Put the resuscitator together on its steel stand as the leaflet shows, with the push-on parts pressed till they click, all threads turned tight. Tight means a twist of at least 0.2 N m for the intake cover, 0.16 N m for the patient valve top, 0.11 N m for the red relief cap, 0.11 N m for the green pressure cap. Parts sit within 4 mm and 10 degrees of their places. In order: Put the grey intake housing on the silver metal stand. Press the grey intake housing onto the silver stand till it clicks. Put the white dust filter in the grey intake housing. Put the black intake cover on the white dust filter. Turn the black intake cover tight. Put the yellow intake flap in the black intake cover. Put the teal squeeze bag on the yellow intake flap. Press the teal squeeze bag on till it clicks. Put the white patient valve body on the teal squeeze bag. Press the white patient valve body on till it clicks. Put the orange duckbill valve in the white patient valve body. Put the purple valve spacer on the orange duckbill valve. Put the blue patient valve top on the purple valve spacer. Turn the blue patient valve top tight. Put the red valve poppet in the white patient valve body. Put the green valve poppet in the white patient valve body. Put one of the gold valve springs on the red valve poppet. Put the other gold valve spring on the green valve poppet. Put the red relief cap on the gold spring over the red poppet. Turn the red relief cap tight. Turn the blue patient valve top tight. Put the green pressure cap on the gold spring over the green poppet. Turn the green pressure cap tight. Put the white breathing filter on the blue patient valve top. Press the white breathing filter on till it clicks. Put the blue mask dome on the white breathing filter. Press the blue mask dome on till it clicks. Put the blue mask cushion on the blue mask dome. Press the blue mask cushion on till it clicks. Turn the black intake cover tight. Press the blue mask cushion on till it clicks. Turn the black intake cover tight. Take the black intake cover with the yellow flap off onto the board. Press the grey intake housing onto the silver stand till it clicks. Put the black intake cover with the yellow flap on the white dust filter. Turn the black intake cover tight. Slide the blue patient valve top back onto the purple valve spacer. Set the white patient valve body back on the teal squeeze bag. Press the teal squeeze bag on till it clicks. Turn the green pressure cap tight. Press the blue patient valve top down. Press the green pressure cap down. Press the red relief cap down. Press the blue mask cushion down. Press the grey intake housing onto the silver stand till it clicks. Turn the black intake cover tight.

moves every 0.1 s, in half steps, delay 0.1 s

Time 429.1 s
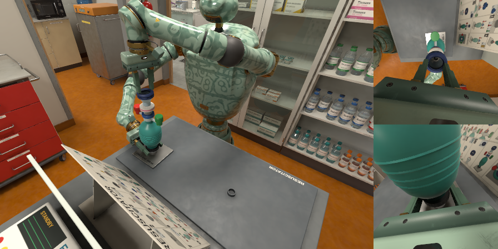C537 R472643394570532436433500426064e435605498 L468572397500600500418500443037e537540401

hold
hold
hold
hold
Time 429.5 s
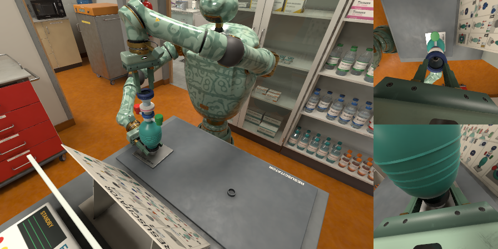C537 R472643394570532436433500426064e435605498 L468572397500600500418500443037e537540401

hold
hold
R501498501500500500460 L501500501499500501529
R501498501500500500460
R500500500500500500490
